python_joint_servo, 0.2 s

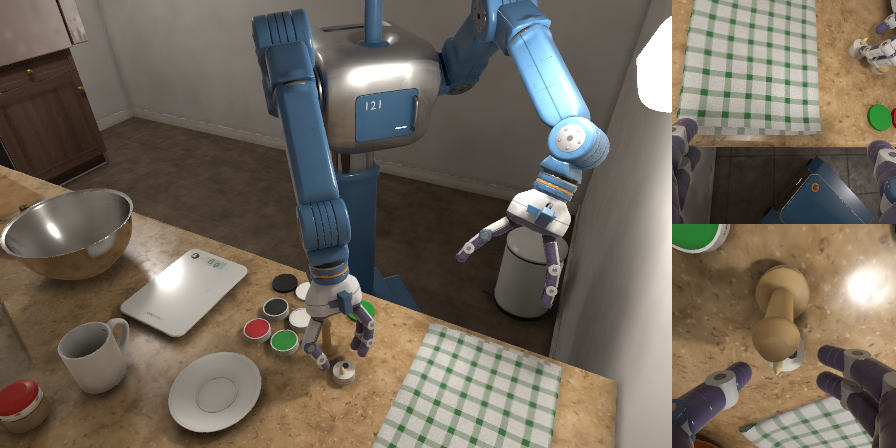R joints 130 7 82 -4 -32 -109, 670 -270 50, 25 2 -97, -26 96 -5, 50, tips 0 -34 145, 12 34 146, -12 33 146. L joints 133 -12 73 47 -51 28, 675 17 148, 18 -49 -85, -72 -66 23, 126, tips 0 75 145, 12 -74 147, -12 -74 147. Torso joints 753. Camera 1133 -395 658, -79 21 -58, 28 96 -3
right.servo_j([2.265, 0.125, 1.439, -0.066, -0.553, -1.896])
right.gripper.move(0.050)
right.move_thumb(0.000, -0.034, 0.145)
right.move_index(0.012, 0.034, 0.146)
right.move_middle(-0.012, 0.033, 0.146)
left.servo_j([2.326, -0.214, 1.281, 0.825, -0.889, 0.486])
left.gripper.move(0.126)
left.move_thumb(0.000, 0.075, 0.145)
left.move_index(0.012, -0.074, 0.147)
left.move_middle(-0.012, -0.074, 0.147)
torso.move(0.753)

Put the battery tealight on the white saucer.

right.servo_j([2.214, 0.119, 1.417, -0.055, -0.518, -1.898])
right.gripper.move(0.051)
right.move_thumb(0.000, -0.034, 0.146)
right.move_index(0.012, 0.033, 0.146)
right.move_middle(-0.012, 0.034, 0.147)
left.servo_j([2.327, -0.213, 1.282, 0.826, -0.889, 0.485])
